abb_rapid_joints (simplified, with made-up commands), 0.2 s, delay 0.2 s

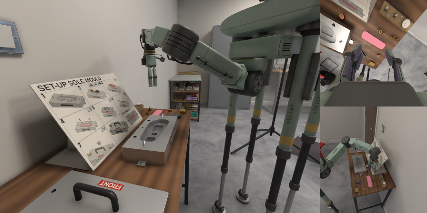R joints -4 114 74 98 64 102 90, 525 -356 1001, 1 3 -100, -17 -99 -3, 62. Torso joints 594. Base. Camera 826 409 1109, -40 -87 -29, -90 43 -4
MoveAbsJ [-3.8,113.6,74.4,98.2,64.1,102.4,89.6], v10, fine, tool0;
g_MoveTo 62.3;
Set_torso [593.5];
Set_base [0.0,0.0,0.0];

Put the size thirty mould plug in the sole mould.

MoveAbsJ [10.8,109.0,86.2,78.9,74.3,100.2,109.0], v400, fine, tool0;
g_MoveTo 33.6;
Set_torso [595.6];
Set_base [-0.1,-0.1,0.0];
